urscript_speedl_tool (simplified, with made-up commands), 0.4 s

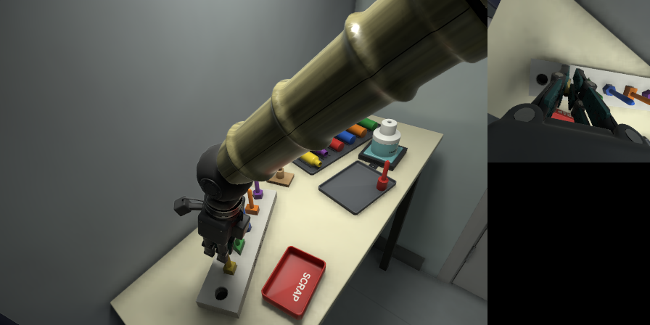R -116 502 347, -23 97 10, 42 1 91, 10. Camera 1397, -8 63 77, 99 13 0

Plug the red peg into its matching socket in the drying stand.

speedl(in_tool([0.000, 0.000, 0.002, 0.00, 0.00, 0.00]), a=5)
rq_move(186)
